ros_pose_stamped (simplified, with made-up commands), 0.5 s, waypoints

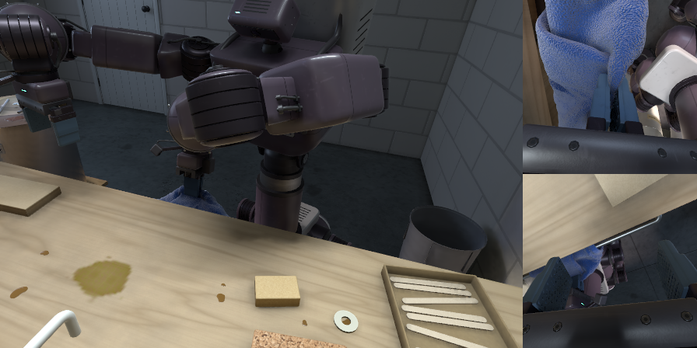R 570 -243 1104, 0 0 -100, 0 -100 0, 94. L 353 -87 910, 24 6 -97, -93 -26 -25, 5. Camera 846 412 1376, -74 -44 -51, -54 84 6
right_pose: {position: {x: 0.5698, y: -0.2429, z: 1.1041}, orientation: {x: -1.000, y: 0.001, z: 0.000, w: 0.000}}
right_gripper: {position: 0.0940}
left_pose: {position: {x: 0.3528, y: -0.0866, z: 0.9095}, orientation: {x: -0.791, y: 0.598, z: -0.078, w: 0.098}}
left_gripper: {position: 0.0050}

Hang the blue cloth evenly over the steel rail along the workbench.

right_pose: {position: {x: 0.5700, y: -0.2428, z: 1.1039}, orientation: {x: -1.000, y: 0.000, z: 0.000, w: 0.000}}
left_pose: {position: {x: 0.3610, y: -0.0843, z: 0.8263}, orientation: {x: -0.774, y: 0.585, z: -0.149, w: 0.193}}
left_gripper: {position: 0.0000}
